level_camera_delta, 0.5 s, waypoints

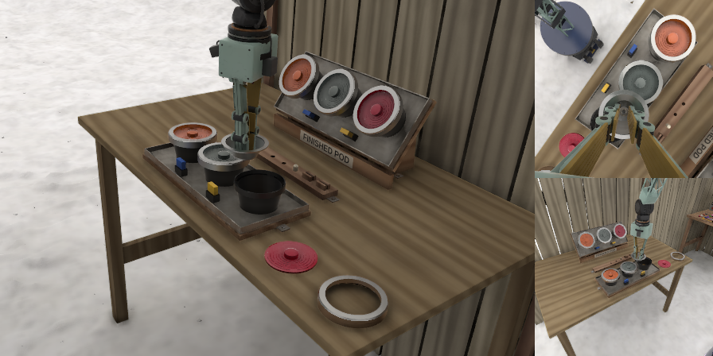R -25 535 1198, -1 100 1, 44 0 90, 19. Base. Camera 679, 2 46 89, 100 -5 0

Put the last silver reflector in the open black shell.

R536523444499500499481 B500500500
